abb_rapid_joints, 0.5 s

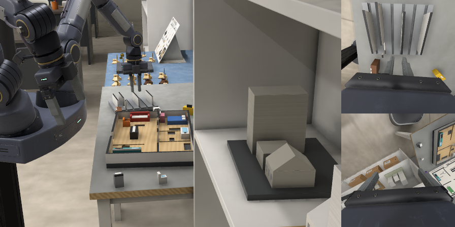R joints -5 -2 -30 104 -4 65 -25, 368 -369 339, 19 20 -96, 0 98 21, 110. L joints 85 27 22 101 -23 40 -112, 217 575 104, 4 -7 -100, 88 48 0, 21. Torso joints 590. Base. Camera 888 -1392 709, -24 91 -33, 97 25 -2
T_ROB_R: MoveAbsJ [-4.8,-2.1,-29.7,103.8,-3.9,64.8,-24.7], vmax, fine, tool0;
T_ROB_R: g_MoveTo 110.0;
T_ROB_L: MoveAbsJ [85.1,27.1,22.3,100.7,-22.6,40.0,-112.4], vmax, fine, tool0;
T_ROB_L: g_MoveTo 21.1;
Set_torso [589.8];
Set_base [0.0,0.0,0.0];

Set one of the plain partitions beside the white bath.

T_ROB_L: MoveAbsJ [84.8,32.3,18.1,93.0,-25.8,39.4,-111.1], vmax, fine, tool0;
T_ROB_L: g_MoveTo 18.0;
Set_base [-0.2,-0.1,0.0];
